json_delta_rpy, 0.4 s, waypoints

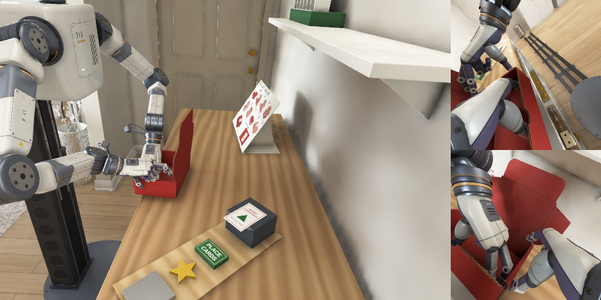R 342 -91 899, 40 29 -87, 87 18 46, 96, tips 17 -9 123, 23 103 125, 6 106 125, -10 40 66, -21 39 60. L 293 -4 845, 0 0 -100, -3 100 0, 96, tips 15 12 123, 23 -106 124, 8 -114 122, -10 -40 66, -21 -39 60. Camera 574 -954 1485, 2 89 -46, 100 1 6

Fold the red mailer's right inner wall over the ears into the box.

{"right": {"position": {"x": 6.5, "y": -2.7, "z": 19.4}, "rotation": {"roll": -3.2, "pitch": 15.8, "yaw": -1.7}, "thumb": {"thumb_x": -0.2, "thumb_y": -2.8, "thumb_z": 0.5}, "index": {"index_x": 1.0, "index_y": 4.1, "index_z": -1.8}, "middle": {"middle_x": -0.3, "middle_y": -0.5, "middle_z": 0.4}, "ring": {"ring_x": 0.0, "ring_y": 0.0, "ring_z": 0.2}, "little": {"little_x": 0.2, "little_y": 0.1, "little_z": 0.0}}, "left": {"position": {"x": 17.4, "y": 32.2, "z": 6.2}, "rotation": {"roll": 0.0, "pitch": -0.2, "yaw": 1.7}, "thumb": {"thumb_x": 2.0, "thumb_y": 0.0, "thumb_z": 0.0}, "index": {"index_x": 0.0, "index_y": 0.0, "index_z": -0.4}, "middle": {"middle_x": -1.5, "middle_y": 5.8, "middle_z": 2.6}, "ring": {"ring_x": 0.0, "ring_y": 0.0, "ring_z": -0.2}, "little": {"little_x": 0.4, "little_y": -0.1, "little_z": -0.8}}}
